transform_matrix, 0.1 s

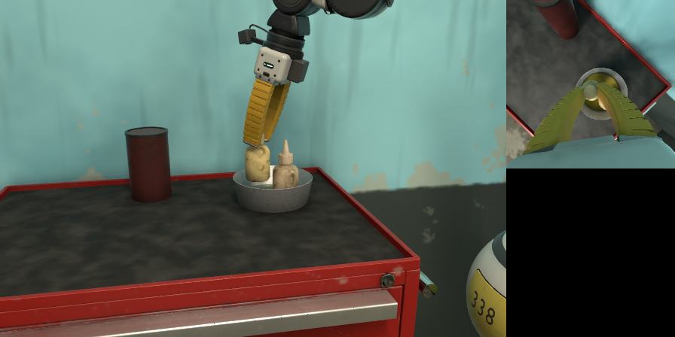R 439 -315 123, 24 -17 -96, -58 -82 0, 22. Camera 583 487 313, -16 -94 -29, -99 17 -1
matrix: 0.779 -0.579 0.242 0.439 -0.553 -0.815 -0.171 -0.315 0.296 -0.001 -0.955 0.123; gripper: 0.022

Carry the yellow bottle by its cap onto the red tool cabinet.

matrix: 0.778 -0.578 0.245 0.445 -0.552 -0.816 -0.172 -0.305 0.299 -0.001 -0.954 0.135; gripper: 0.002
